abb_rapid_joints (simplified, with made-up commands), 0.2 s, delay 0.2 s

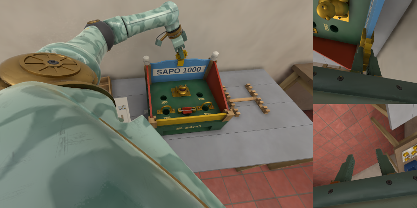R joints 84 68 -78 101 -141 95 -126, 516 -423 363, 41 -15 -90, 72 66 22, 48. L joints 65 61 -61 74 110 -83 -1, 551 437 284, 34 -22 -91, 54 84 0, 8. Torso joints 517. Base. Head 51 54. Camera 68 56 681, 37 45 -81, 77 -63 0
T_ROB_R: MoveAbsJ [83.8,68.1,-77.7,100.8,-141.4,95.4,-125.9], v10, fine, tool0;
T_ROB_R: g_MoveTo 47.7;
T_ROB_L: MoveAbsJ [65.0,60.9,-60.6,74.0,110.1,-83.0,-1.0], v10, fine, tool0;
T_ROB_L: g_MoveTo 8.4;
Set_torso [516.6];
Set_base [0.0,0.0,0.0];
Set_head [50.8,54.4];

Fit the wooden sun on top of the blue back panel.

T_ROB_L: MoveAbsJ [65.0,60.8,-60.6,73.8,110.1,-83.0,-1.1], v10, fine, tool0;
T_ROB_L: g_MoveTo 25.4;
